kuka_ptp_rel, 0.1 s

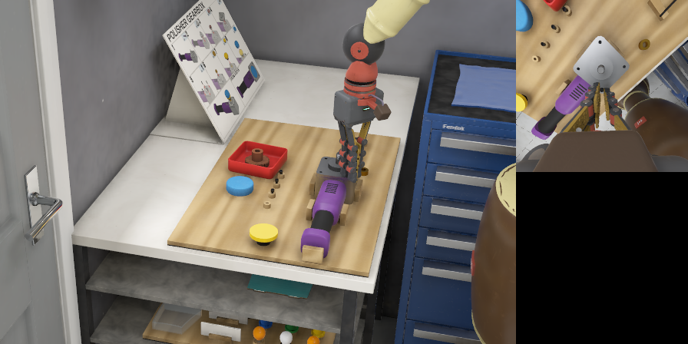R joints 6 1 34 110 0 35 42, 469 -50 94, 0 0 -100, -74 -67 1, 7. Torso joints 258. Base. Camera 385 1549 943, 15 -87 -48, -98 -19 2

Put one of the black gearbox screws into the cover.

PTP_REL {A1 0.01, A2 0.17, A3 -0.03, A4 -0.23, A5 0.23, A6 0.08, A7 11.91}
GRIP(0.0)
